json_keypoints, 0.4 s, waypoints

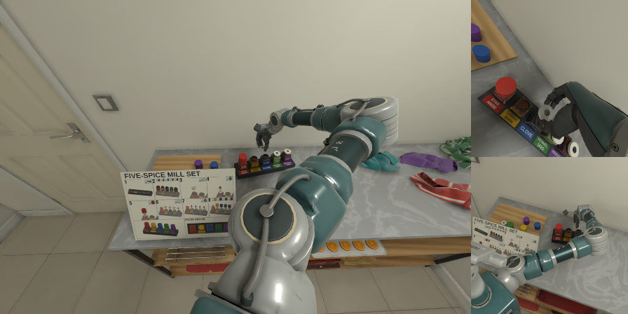R 156 -723 157, -11 12 -99, 67 -72 -16, 29, tips 15 24 124, 24 68 125, 6 67 125, -10 42 56, -22 41 51. Base. Head -70 45. Camera 76 -84 708, 24 -66 -71, -94 -34 0
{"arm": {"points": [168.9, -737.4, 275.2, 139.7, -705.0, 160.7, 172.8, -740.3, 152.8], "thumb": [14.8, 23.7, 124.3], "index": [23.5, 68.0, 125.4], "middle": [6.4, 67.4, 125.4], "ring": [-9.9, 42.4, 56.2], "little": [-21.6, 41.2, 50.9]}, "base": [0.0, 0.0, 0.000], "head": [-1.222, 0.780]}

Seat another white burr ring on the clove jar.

{"arm": {"points": [145.8, -744.0, 244.7, 121.5, -717.0, 129.1, 144.6, -741.7, 123.5], "thumb": [16.1, 35.3, 121.6], "index": [22.6, 63.6, 124.5], "middle": [6.2, 61.0, 123.4], "ring": [-10.0, 42.6, 56.1], "little": [-21.3, 41.3, 50.8]}, "base": [0.1, 0.1, 0.000], "head": [-1.221, 0.780]}
